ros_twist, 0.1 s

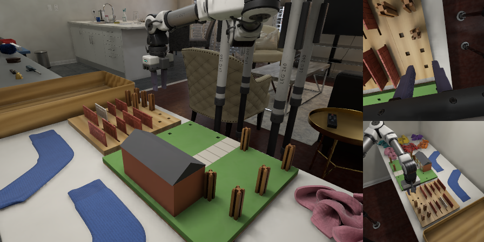R 554 -161 136, 0 0 -100, -100 9 0, 32. Base. Camera 1141 483 406, -67 -60 -43, -67 74 0

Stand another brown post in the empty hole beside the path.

twist: {linear: {x: -0.011, y: -0.130, z: -0.042}, angular: {x: 0.00, y: 0.00, z: 0.00}}
gripper: {position: 0.032}
cmd_vel: {linear: {x: 0.000, y: 0.000}, angular: {z: 0.00}}
